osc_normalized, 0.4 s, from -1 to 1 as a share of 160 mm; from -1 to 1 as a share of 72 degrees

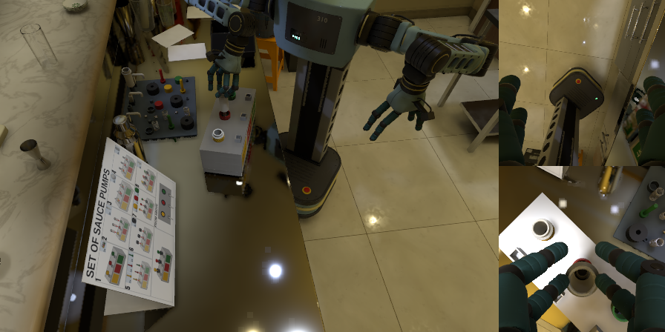R 463 -158 255, 43 -17 -89, -39 -92 -1, 25, tips 19 -20 131, 19 20 131, -19 21 131, -19 -21 131. L 423 380 337, -1 0 -100, 73 -69 0, 112, tips 19 66 131, 19 -66 131, -19 -66 131, -19 66 131. Base. Camera 1162 379 1000, -52 -31 -80, -51 86 0

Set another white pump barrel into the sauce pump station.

[-0.002, -0.003, -0.099, 0.000, 0.000, 0.000, 0.56, 0.000, 0.000, 0.000, 0.000, 0.000, 0.000, 0.000, -0.010, -0.001, 0.000, 0.000, 0.000, 0.000, 0.000, 0.000, 0.000, 0.000, 0.000, -1.00, 0.000, 0.000, 0.000, 0.000, 0.000, 0.000, 0.000, 0.000, 0.000, 0.000, 0.000, 0.000, 0.000, 0.000, 0.000]
